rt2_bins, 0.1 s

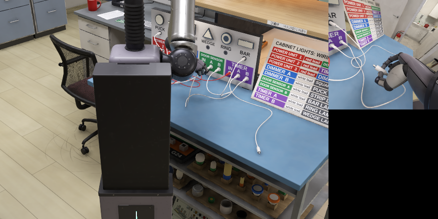R 416 -276 1003, 35 -30 -89, -64 -77 0, 2, tips 15 28 89, 16 47 92, 6 38 52, -8 37 46. Base. Camera -1185 -74 1796, 85 -2 -52, -2 -100 1

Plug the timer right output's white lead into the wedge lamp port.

0 127 127 128 128 128 128 254 128 128 128 128 128 128 128 128 128 128 128 128 130 130 128
